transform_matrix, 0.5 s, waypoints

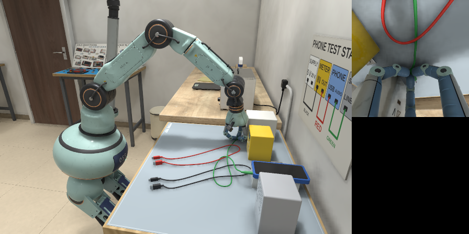R 566 80 5, 13 17 -98, -67 74 4, 5, tips 0 -10 133, 10 6 134, -8 5 131. Base. Camera 510 -870 489, -21 90 -38, 97 22 -2
matrix: -0.733 -0.668 0.129 0.566 -0.646 0.743 0.174 0.080 -0.212 0.044 -0.976 0.005; gripper: 0.005; thumb: 0.000 -0.010 0.133; index: 0.010 0.006 0.134; middle: -0.008 0.005 0.131
base: 0.000 0.000 0.000

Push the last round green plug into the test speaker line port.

matrix: -0.733 -0.668 0.127 0.566 -0.647 0.743 0.172 0.080 -0.209 0.044 -0.977 0.002; gripper: 0.000; thumb: 0.000 -0.004 0.130; index: 0.003 0.001 0.128; middle: -0.005 0.003 0.130
